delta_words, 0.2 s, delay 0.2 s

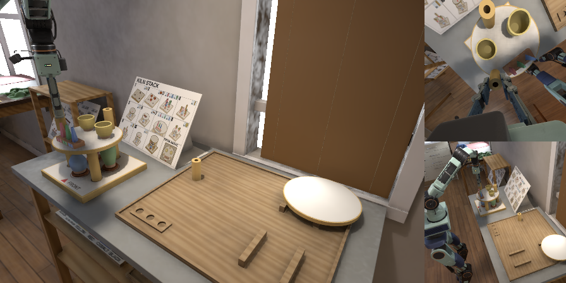R -507 303 845, 0 100 -1, 53 -1 -85, 29. Base. Camera 539, 1 44 90, 100 -2 0

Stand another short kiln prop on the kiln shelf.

R right 3 down 18 away 1 close 9 B500500500
